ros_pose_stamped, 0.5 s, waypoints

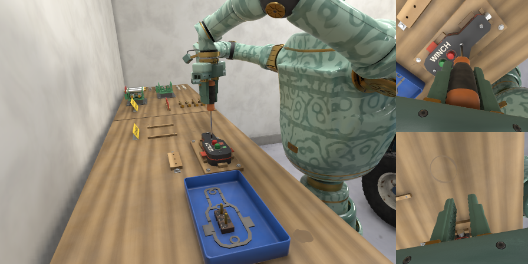R 395 -318 148, -1 0 -100, -100 -1 1, 18. L 434 -74 202, 0 0 -100, -84 -54 0, 29. Base. Camera 619 662 375, -17 -92 -35, -98 20 -5
right_pose: {position: {x: 0.3953, y: -0.3179, z: 0.1479}, orientation: {x: 0.710, y: -0.704, z: -0.004, w: 0.000}}
right_gripper: {position: 0.0183}
left_pose: {position: {x: 0.4337, y: -0.0744, z: 0.2023}, orientation: {x: -0.878, y: 0.479, z: 0.001, w: 0.002}}
left_gripper: {position: 0.0290}
base: {forward: 0.0000, left: 0.0000, turn_left: 0.000}

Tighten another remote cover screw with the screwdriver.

right_pose: {position: {x: 0.3950, y: -0.3175, z: 0.1479}, orientation: {x: 0.714, y: -0.701, z: -0.005, w: 0.000}}
left_pose: {position: {x: 0.4359, y: -0.0726, z: 0.2017}, orientation: {x: -0.998, y: -0.064, z: 0.002, w: 0.002}}
left_gripper: {position: 0.0000}
base: {forward: 0.0000, left: 0.0001, turn_left: 0.000}
